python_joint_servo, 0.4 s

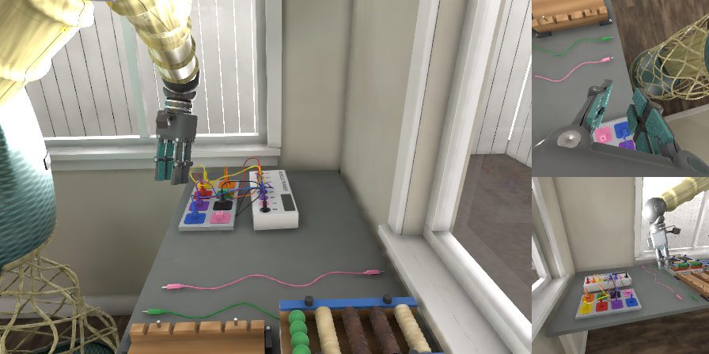R joints 134 39 52 131 -58 -78 34, 475 -151 232, -23 -18 -95, -63 78 0, 36. Torso joints 585. Camera 391 -962 574, 34 85 -41, 93 -38 -2
arm.servo_j([2.330, 0.681, 0.910, 2.295, -1.005, -1.369, 0.590])
arm.gripper.move(0.036)
torso.move(0.585)

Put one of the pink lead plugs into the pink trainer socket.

arm.servo_j([2.271, 0.684, 0.780, 2.158, -0.729, -1.517, 0.769])
